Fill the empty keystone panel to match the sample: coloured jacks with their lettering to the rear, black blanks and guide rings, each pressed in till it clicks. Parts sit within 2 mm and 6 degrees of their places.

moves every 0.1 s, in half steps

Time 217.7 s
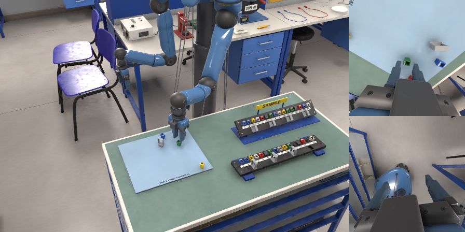C539 R408794695500600500447500585094e484754713 L498775542500600498425501566032e538740608

hold
L500514500502500500500
L500530500
L502532502502500500500
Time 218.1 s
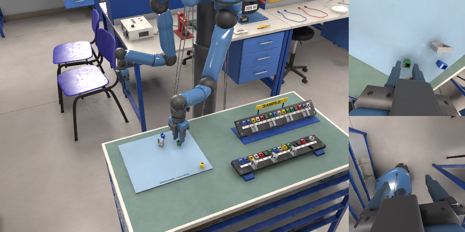C539 R408794695500600500448500585094e484754713 L498779542500600499425500566032e538740609

L502526502
L500516500
L500510500500500500468
hold
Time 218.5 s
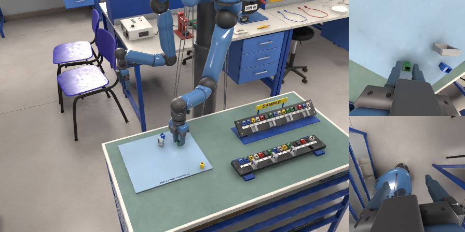C539 R408794695500600500448500585094e484754713 L498783542500600500425500566032e538741609

hold
hold
hold
hold
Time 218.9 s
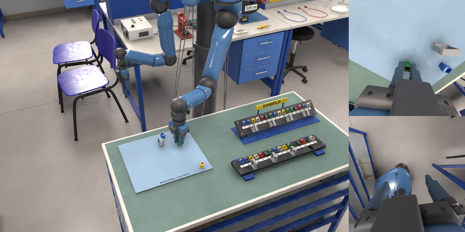C539 R408794695500600500448500585094e484754713 L498783542500600500425500566020e538741609

hold
L500496500
L500494500
L500490500
L502488498500498500500
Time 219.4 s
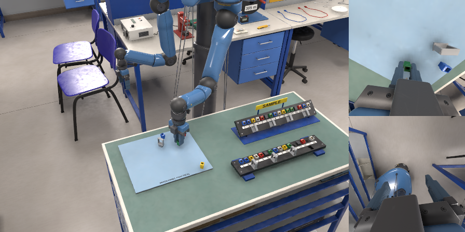C539 R408794695500600500448500585094e484754713 L498781542500600500425500566020e538741609

L513488496500492500500
L528490493498484500500
L553492487498472502500
L578492481495458503500
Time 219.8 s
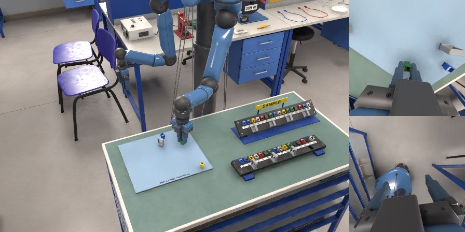C539 R408794695500600500448500585094e484754713 L503779541500600499419500559020e541742609

L601492479495446503500
L612492477495438503500
L618492476496436501500
L618492476496436501500
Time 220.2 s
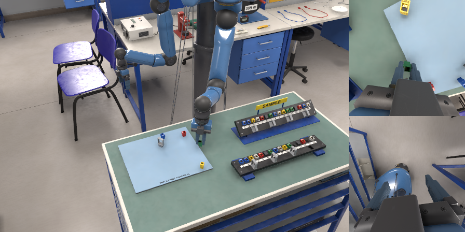C539 R408794695500600500447500585094e484754712 L528777535498600494401499514020e551745611

L618492478498436502500
L617490480498436502500
L619488482498434502500
L619488484500434502500
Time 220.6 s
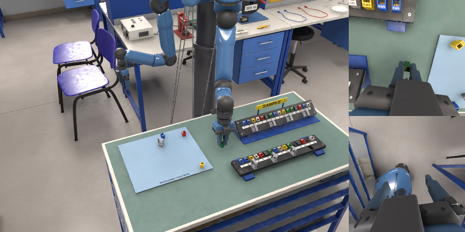C539 R408794695500600500448500585094e484754713 L551776531499600492404497472020e560745610

L620488487500436502500
L620488489500436502500
L619488491500436502500
L619486493500436502500
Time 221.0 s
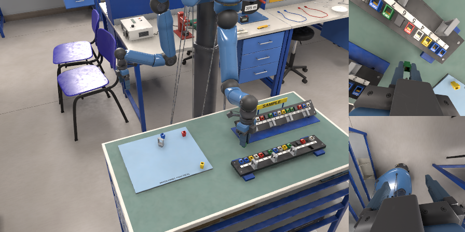C539 R408794695500600500448500585094e484754712 L581773528501600492434495425020e569743606

L618486497500436502500
L620488499500436502500
L620490501502436502500
L619490505504436503500
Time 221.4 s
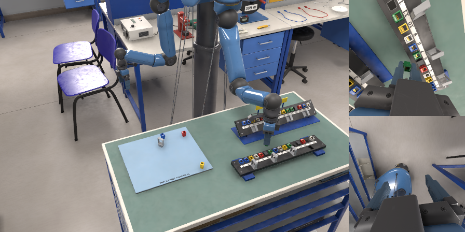C539 R408794695500600500448500585094e484754712 L607770528502600494478494403020e581738602

L618490511504436503500
L615492514506438503500
L597496515506448503500
L575500513504460501500
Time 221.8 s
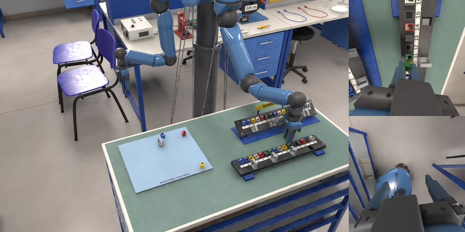C539 R408794695500600500448500585094e484754712 L629769530501600498519498402020e593731598

L549506511502472500500
L529510507502482500500
L514518502
L502522500
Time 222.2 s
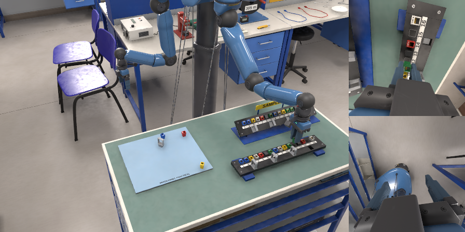C539 R408794695500600500448500585094e484754713 L639772532500600500538500407020e597729598

L500516502
hold
L500500500
hold
hold
